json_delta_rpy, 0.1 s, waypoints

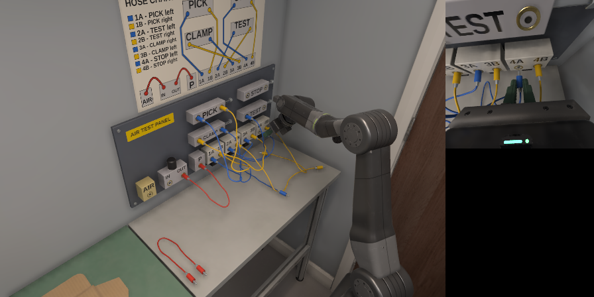R 676 -265 124, 62 0 -78, 0 -100 -1, 12. Base. Camera 33 640 804, 58 -58 -57, -70 -71 0

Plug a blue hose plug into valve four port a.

{"arm": {"position": {"x": -0.4, "y": 0.5, "z": 0.5}, "rotation": {"roll": -0.2, "pitch": -0.1, "yaw": -0.2}, "grip": 0.00}, "base": {"forward": 0.3, "left": 0.0, "turn_left": 0.0}}
